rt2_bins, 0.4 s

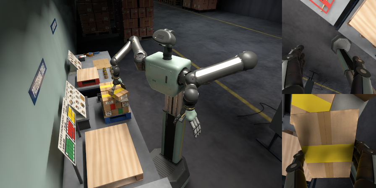R 121 -532 402, 0 1 -100, -100 7 0, 124, tips 0 -76 145, 23 66 147, 0 66 147, -23 66 146. L 331 353 610, 0 0 -100, 0 -100 0, 126, tips 0 76 145, 23 -74 147, 0 -74 147, -23 -74 147. Base. Camera 1063 702 1364, -60 -58 -55, -68 73 -3

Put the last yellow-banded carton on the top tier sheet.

0 67 97 104 127 128 54 35 128 127 128 128 128 128 128 128 128 128 128 128 127 129 128 128 128 128 0 128 128 128 128 128 128 128 128 128 128 128 128 128 128 128
